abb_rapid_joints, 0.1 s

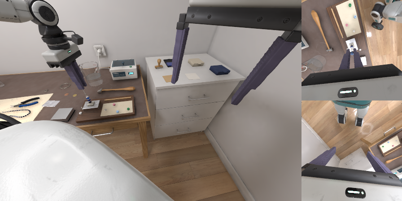R joints 134 2 -96 75 -46 97 -106, 369 51 309, 0 0 -100, 0 100 0, 128. L joints 23 128 -31 106 123 -79 118, 286 535 171, 0 0 -100, -84 -55 0, 14. Torso joints 227. Camera 138 46 450, 60 40 -69, 55 -83 0
T_ROB_R: MoveAbsJ [134.3,1.7,-96.1,75.3,-45.9,97.0,-105.9], vmax, fine, tool0;
T_ROB_R: g_MoveTo 128.0;
T_ROB_L: MoveAbsJ [23.2,128.3,-31.1,106.2,122.9,-79.1,118.0], vmax, fine, tool0;
T_ROB_L: g_MoveTo 13.9;
Set_torso [226.8];

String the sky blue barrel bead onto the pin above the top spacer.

T_ROB_L: MoveAbsJ [23.1,128.1,-31.1,106.6,122.6,-78.7,118.0], vmax, fine, tool0;
T_ROB_L: g_MoveTo 8.9;
